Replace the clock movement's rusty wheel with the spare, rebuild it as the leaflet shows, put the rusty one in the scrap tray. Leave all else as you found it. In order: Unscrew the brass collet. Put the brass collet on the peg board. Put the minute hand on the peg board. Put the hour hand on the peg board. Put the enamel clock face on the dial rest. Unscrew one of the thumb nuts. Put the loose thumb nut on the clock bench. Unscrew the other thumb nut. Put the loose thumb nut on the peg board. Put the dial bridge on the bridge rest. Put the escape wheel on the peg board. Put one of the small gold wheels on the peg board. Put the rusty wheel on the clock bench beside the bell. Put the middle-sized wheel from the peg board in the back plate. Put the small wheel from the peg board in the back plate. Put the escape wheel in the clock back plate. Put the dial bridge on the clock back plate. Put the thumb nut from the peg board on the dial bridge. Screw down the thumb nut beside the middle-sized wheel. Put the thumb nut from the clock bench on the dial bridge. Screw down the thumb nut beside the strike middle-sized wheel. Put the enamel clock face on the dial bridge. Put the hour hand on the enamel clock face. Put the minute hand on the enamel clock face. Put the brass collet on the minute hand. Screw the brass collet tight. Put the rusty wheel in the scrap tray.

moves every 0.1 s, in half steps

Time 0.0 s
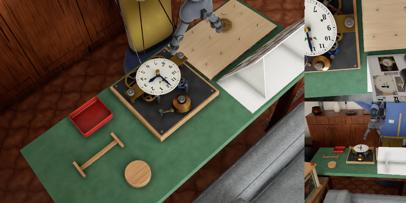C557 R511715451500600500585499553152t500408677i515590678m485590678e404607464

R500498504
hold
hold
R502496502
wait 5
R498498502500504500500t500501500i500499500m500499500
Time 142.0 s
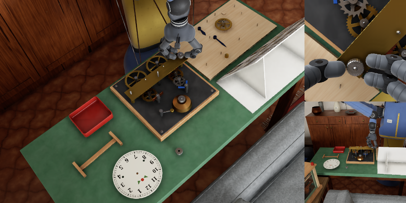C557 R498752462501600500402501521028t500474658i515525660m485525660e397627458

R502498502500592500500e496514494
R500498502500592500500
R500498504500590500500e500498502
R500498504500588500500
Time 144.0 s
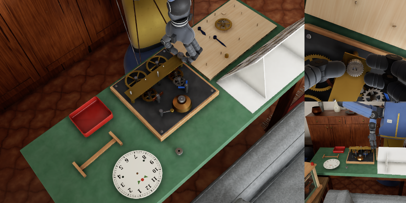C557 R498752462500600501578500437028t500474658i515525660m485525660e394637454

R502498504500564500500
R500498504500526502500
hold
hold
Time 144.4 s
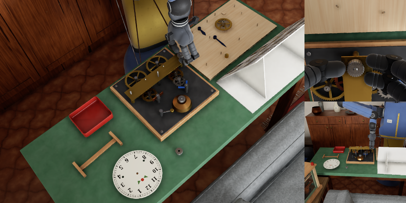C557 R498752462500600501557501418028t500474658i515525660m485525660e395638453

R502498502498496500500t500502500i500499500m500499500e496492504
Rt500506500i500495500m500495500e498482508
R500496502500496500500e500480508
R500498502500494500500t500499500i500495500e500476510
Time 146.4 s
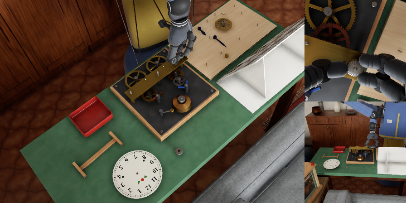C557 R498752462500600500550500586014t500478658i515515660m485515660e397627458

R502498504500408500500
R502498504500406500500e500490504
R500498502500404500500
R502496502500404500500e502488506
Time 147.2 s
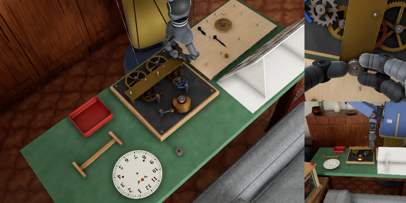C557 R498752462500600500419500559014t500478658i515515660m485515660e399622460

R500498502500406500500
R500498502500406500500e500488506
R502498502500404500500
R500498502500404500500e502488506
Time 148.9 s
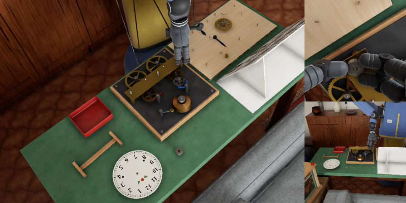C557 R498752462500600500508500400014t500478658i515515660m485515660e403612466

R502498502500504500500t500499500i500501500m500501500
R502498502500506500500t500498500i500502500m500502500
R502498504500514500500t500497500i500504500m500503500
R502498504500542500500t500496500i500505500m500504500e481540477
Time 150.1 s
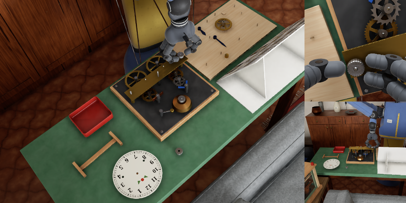C557 R498752462500600500403501475028t500474659i515524660m485524660e398623460

R500498502500592500500
R502498504498592500500e494514494
R502498504500592502500
R502496502500592502500
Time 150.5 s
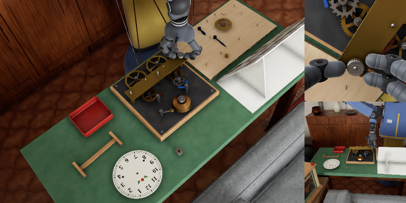C557 R498752462500600500410500544028t500474659i515524660m485524660e397626459

R500498502500590500500e494516494
R500498502500590500500
R500498504500592500500
R502498504500590502500e502500498
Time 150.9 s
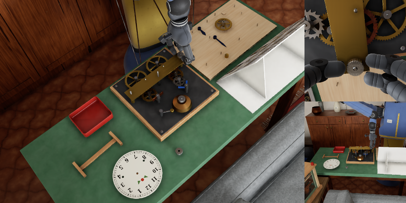C557 R498752462501600500460500592028t500474659i515524660m485524660e396629457

R502498502500588502500e506490504
R502496502498588500500
R500498502498590500500e494516494
R500498502500592500500
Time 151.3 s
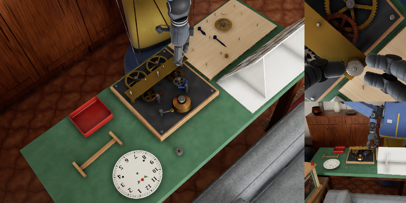C557 R498752462500600499528501596028t500474659i515524660m485524660e396629457

R502498504500592500500e496512494
R502498502500592500500
R502496502500590500500
R500498504500590502500e494518492
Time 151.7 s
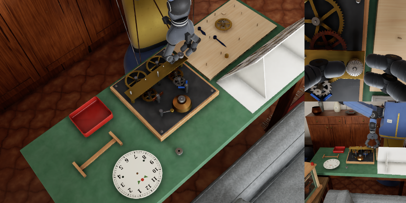C557 R498752462500600500584500555028t500474659i515524660m485524660e396632456

R500498504500592500500e496512496
R502498502500592500500
R502496502500592500500e494516494
R502498502500592500500
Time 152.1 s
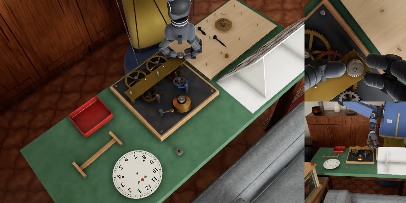C557 R498752462500600500599500487028t500474659i515524660m485524660e395634455

R502498502500590500500e494516494
R500498502500590500500
R502496504500592500500e494514496
R502498504500568502500
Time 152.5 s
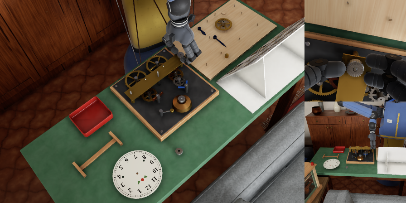C557 R498752462500600500573500432028t500474659i515524660m485524660e394637454

R502498502500528502500
R502498502500506500500
hold
Ri500499500m500499500
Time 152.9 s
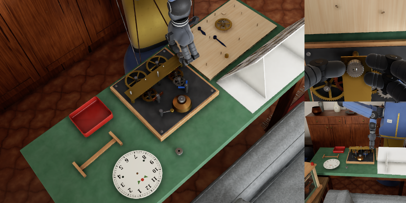C557 R498752462500600501557501418028t500474659i515524660m485524660e395637454

R500498502498498500500t500505500i500495500m500495500e496496502
R500498502498496500500e500486506
R502496504500494500500i500495500m500495500e500482508
R502496502500494500500t500498500i500495500m500495500e502480510
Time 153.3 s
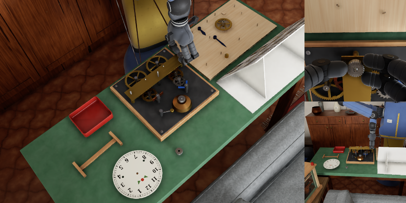C557 R498752462500600500559500419020t500477659i515520660m485520660e395634455

R502496502500494500500i500495500m500495500e500488506
R500496502500494500500i500495500m500495500e498496502
R500498502500496500500i500495500m500500499
R500498502500496500500t500502499i500499499m500499499
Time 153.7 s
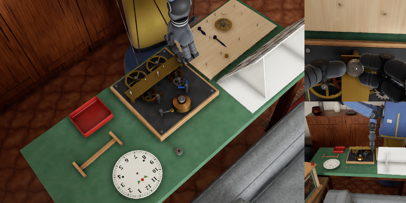C557 R498752462500600500562500422018t500475659i515515661m485516661e396631456

R500498504500472500500t500504499i500498499m500498499
R500498504500436500500t500506498i500497498m500496499e498496504
R502498504500414500500t500506498i500495498m500495498
R502496502500406500500i500495497e502492504
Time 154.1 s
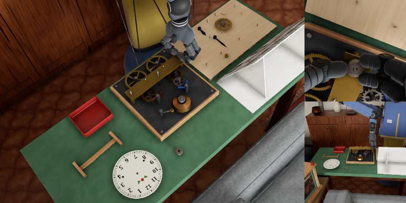C557 R498752462500600500589500454015t500478658i515514660m485515660e396630457

R502496502500404500500t500506498i500495498m500495498
R502496502500404500500e502488504
R502496502500406500500
R502498502500408500500e496506498
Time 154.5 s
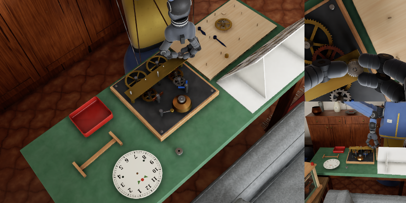C557 R498752462500600500597500525014t500478659i515514660m485515660e397627458

R502498502500410500500
R502498502500410500500
R502498502500408500500e500492504
R502498502500406500500
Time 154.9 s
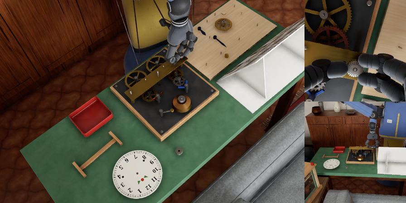C557 R498752462500600500558500582014t500478659i515514660m485515660e397627458

R502498502500404500500e502490504
R502498502500404500500
R502498502500404500500e502488506
R502498502500404500500
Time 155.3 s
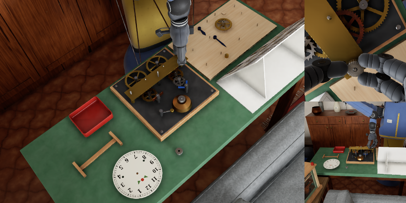C557 R498752462500600500487500599014t500478659i515514660m485515660e398624460

R502498504500404500500e502488506
R502498504500404500500
R502498504500404500500e502488506
R502498504500406500500
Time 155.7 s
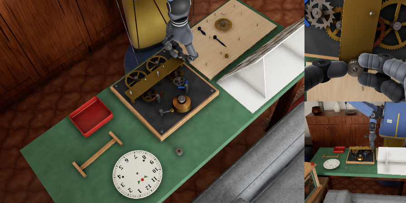C557 R498752462500600500424500565014t500478659i515514660m485515660e399620461

R502498504500406500500
R502498504500404500500e502488506
R502498504500404500500
R502498504500404500500e504488506
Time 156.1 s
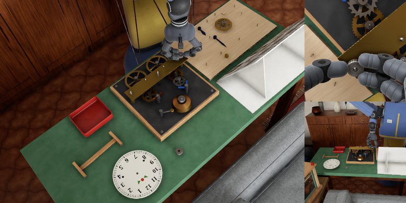C557 R498752462500600500400500497014t500478658i515514660m485515660e400617463

R500498504500404500500
R500498504500404500500e504488506
R500498504500404500500
R500498504500406500500e504488508
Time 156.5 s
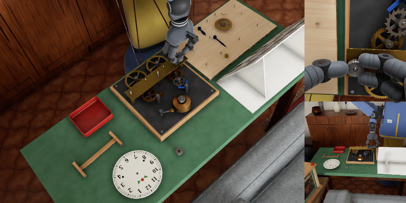C557 R498752462500600500428500430014t500478659i515514660m485515660e402614465

R500498502500406500500
R500498502500404500500e506488506
R500498502500404500500
R500498502500426500500
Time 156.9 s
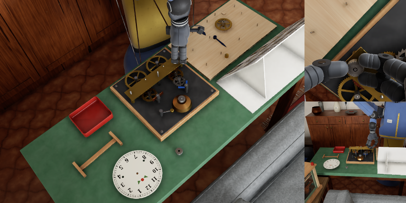C557 R498752462500600500485500401014t500478659i515514660m485515660e404610467

R500498502500466500500e500496504
hold
R500498502500500500500
hold
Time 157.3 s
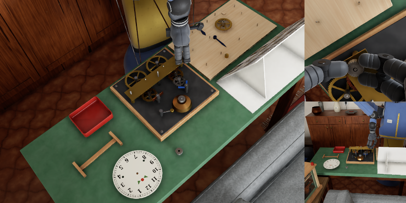C557 R498752462500600500509500400014t500478659i515514660m485515660e404609468

hold
R500498502500504500500t500503499i500498499m500497499e492514490
R500498502500506500500t500501500i500499500m500499500e487524485
R500498502500508500500t500498500i500502500m500501500e485526483
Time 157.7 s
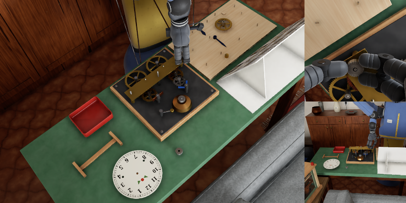C557 R498752462500600501507501400015t500477659i515514660m485515660e403611467

R500498502500516500500t500497500i500503500m500503500e487526483
R500498502500546500500t500496500i500504500m500504500
R502498504500576500500t500495500i500509500m500508500
R502498504498590500500t500497500i500509500
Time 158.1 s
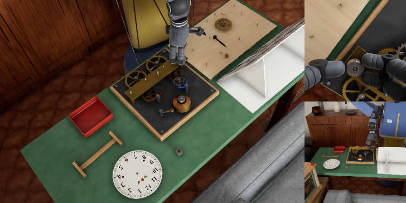C557 R498752462500600501465501406025t500473659i515520660m485521660e400616464

R502498504498592500500t500501500i500506500e494516492
R502498502500592502500
R502496502500590500500
R502498502500590500500e490518492
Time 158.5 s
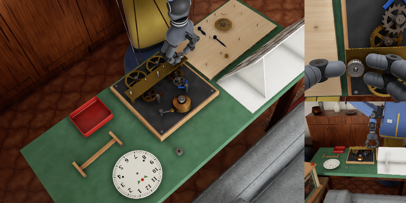C557 R498752462500600500417500444028t500474659i515525660m485524661e399620462

R500498504500592500500
R500498504500592502500e494516492
R502498502500592502500
R502496502498592500500e494516492
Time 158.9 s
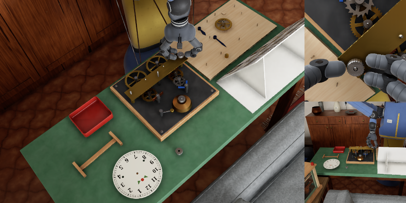C557 R498752462500600500402500520028t500474659i515525660m485524661e398622460

R500498502498590500500
R502498504500590500500e494516492
R502498502500592500500
R502498502500592500500e496516494
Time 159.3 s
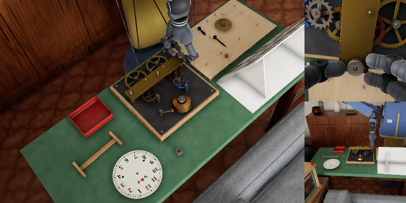C557 R498752462500600500432500573028t500474659i515525660m485524661e397625459

R500498502500592502500
R502496504500592502500
R502496504500590500500e494516494
R500498502498590500500e498502500
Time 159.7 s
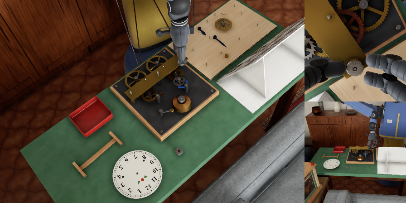C557 R498752462500600500505500600028t500474659i515525660m485524661e396628458

R502498502498588500500e500496502
R502498504500588500500
R500498502500590500500e496514494
R500498502500592500500
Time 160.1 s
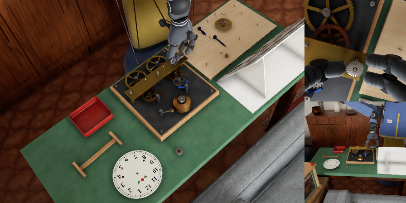C557 R498752462500600499567500574028t500474659i515525660m485524661e397628457

R502498504500592500500e496516494
R502498502500590500500
R502496502500590500500e494514494
R500498502500592500500
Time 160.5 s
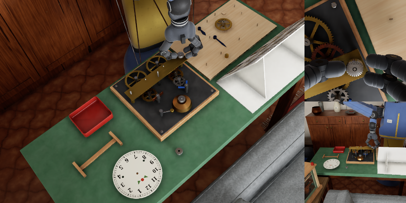C557 R498752462500600500598500521028t500474659i515525660m485524661e396631456

R500498504500592500500e494516494
R500498504500592500500
R502496502500592500500e494516494
R502498502500590500500
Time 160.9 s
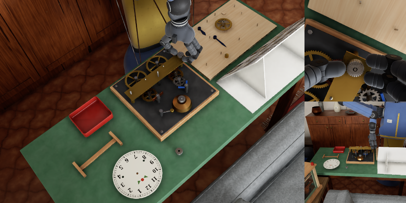C557 R498752462500600500583500445028t500474659i515525660m485524661e395634455

R502498502500590500500e496514496
R502498502500564500500
hold
R500498504500504500500
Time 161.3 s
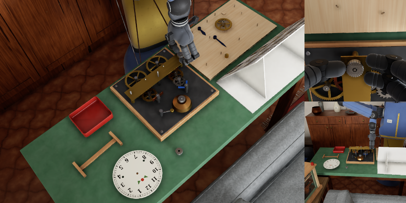C557 R498752462500600500557500418028t500474659i515525660m485524661e395635454

hold
Rt500504500i500498500m500498500
R502496502500498502500t500507500i500494500m500494500
R502496502500496502500
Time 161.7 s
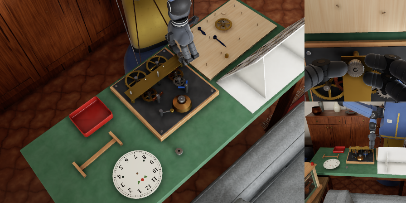C557 R498752462500600501558501419021t500478660i515522661m485521661e395635454

R502498502500494500500t500500499i500494500m500494500
R502498502500494500500i500494500m500494500
R502498500500494500500i500494500m500494500
Ri500494499m500499499
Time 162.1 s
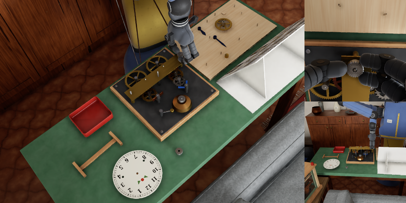C557 R498752462500600501561501421017t500476659i515515661m485516661e395635454

R500496502500496500500i500494500m500501499
R500496504498492500500t500503499i500499499m500498499
R500498504498468500500t500505498i500499498m500495498
R500498504500434500500i500498497e498496502
